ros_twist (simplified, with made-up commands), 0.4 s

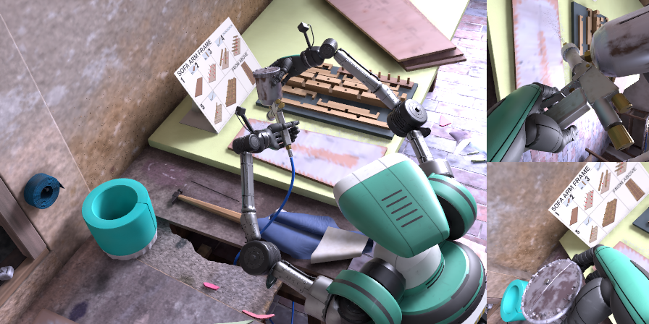R 764 -210 407, 24 92 -31, 85 -35 -40, 76, tips 13 -14 122, 25 76 129, 4 77 126, -20 75 124, -40 60 112. L 612 -159 328, -42 -91 0, -58 27 77, 27, tips 16 -42 123, 21 -99 126, 4 -69 123, -11 -48 117, -23 -46 102. Base. Camera -199 782 1445, 53 -46 -71, -74 -67 -12

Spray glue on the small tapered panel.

right_twist: {linear: {x: -0.072, y: 0.116, z: 0.004}, angular: {x: -0.16, y: 0.12, z: -0.17}}
right_gripper: {position: 0.061}
right_thumb: {thumb_x: 0.000, thumb_y: 0.000, thumb_z: 0.000}
right_index: {index_x: 0.000, index_y: 0.000, index_z: 0.000}
right_middle: {middle_x: 0.000, middle_y: 0.000, middle_z: 0.000}
right_ring: {ring_x: 0.000, ring_y: 0.000, ring_z: 0.000}
right_little: {little_x: 0.000, little_y: 0.000, little_z: 0.000}
left_twist: {linear: {x: -0.072, y: 0.131, z: 0.014}, angular: {x: -0.15, y: 0.13, z: -0.17}}
left_gripper: {position: 0.013}
left_thumb: {thumb_x: 0.000, thumb_y: 0.000, thumb_z: 0.000}
left_index: {index_x: 0.000, index_y: 0.000, index_z: 0.000}
left_middle: {middle_x: 0.000, middle_y: 0.000, middle_z: 0.000}
left_ring: {ring_x: 0.000, ring_y: 0.009, ring_z: -0.010}
left_little: {little_x: 0.000, little_y: 0.000, little_z: 0.000}
cmd_vel: {linear: {x: 0.000, y: 0.000}, angular: {z: 0.000}}
